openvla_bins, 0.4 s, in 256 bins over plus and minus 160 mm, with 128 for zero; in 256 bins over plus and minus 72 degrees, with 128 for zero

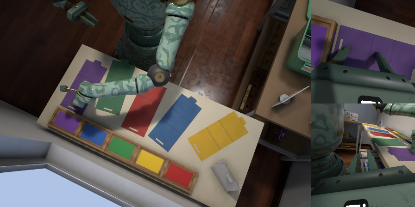R -307 -403 1139, 82 57 5, -45 70 -55, 24. L -362 -40 1082, -45 1 89, 40 -89 21, 80. Base. Camera 1062, 0 -23 -97

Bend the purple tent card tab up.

128 128 128 128 128 128 56 134 108 133 128 128 130 185 128 128 128
